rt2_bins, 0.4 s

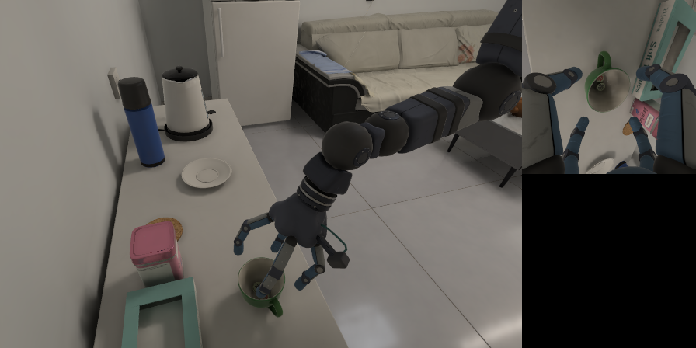R 184 -417 87, 22 -42 -88, -33 -88 34, 108, tips 0 -61 146, 62 0 146, 0 62 146, -62 0 146. Base. Camera 474 -435 522, -79 0 -61, -1 100 1

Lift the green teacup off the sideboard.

0 134 115 101 135 132 128 82 128 131 128 125 128 128 128 125 128 131 128 128 128 128 128
